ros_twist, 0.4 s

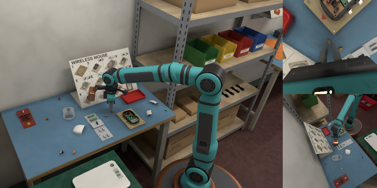R 662 34 839, 0 0 -100, -56 83 0, 18. Camera -23 1036 1829, 36 -73 -58, -87 -49 8

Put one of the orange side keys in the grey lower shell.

twist: {linear: {x: -0.009, y: -0.009, z: -0.038}, angular: {x: 0.00, y: 0.00, z: -0.03}}
gripper: {position: 0.018}
